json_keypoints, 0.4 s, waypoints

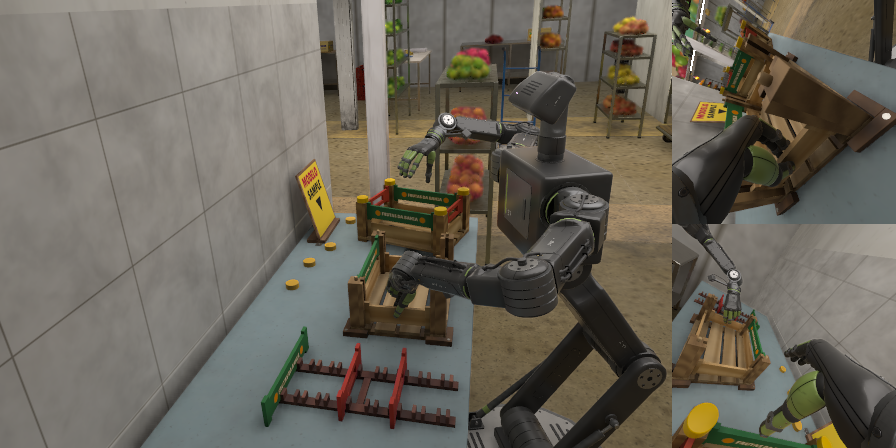R 279 -365 277, 30 28 -91, 67 62 41, 96, tips 15 -12 123, 21 106 124, 4 106 125, -13 107 122, -28 104 102. L 433 94 70, 32 -16 -93, 38 92 -2, 4, tips 15 -36 125, 25 -55 126, 5 -54 126, -10 -43 56, -22 -41 51. Base. Camera 618 1231 804, -3 -92 -39, -100 7 -7
{"right": {"points": [243.6, -398.3, 386.2, 240.5, -400.6, 252.9, 318.2, -328.7, 300.4], "thumb": [14.9, -12.0, 123.1], "index": [21.1, 105.7, 124.2], "middle": [4.0, 106.3, 125.3], "ring": [-12.5, 106.7, 121.6], "little": [-28.1, 104.4, 102.2]}, "left": {"points": [394.7, 112.5, 182.3, 438.0, 104.4, 70.0, 429.0, 82.7, 70.6], "thumb": [15.4, -36.2, 124.6], "index": [24.7, -55.2, 125.8], "middle": [5.5, -54.2, 125.8], "ring": [-9.9, -43.2, 55.7], "little": [-21.7, -41.3, 50.7]}, "base": [0.0, 0.0, 0.000]}

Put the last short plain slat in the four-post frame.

{"right": {"points": [243.7, -398.0, 386.2, 240.5, -400.3, 253.0, 318.2, -328.4, 300.4]}, "left": {"points": [395.4, 111.2, 181.4, 438.8, 103.1, 69.3, 430.5, 83.1, 69.7], "thumb": [15.4, -35.1, 124.6], "index": [24.6, -56.2, 125.8], "middle": [5.6, -55.3, 125.9], "ring": [-10.3, -42.6, 55.7], "little": [-21.3, -41.3, 50.7]}, "base": [0.2, 0.2, 0.000]}
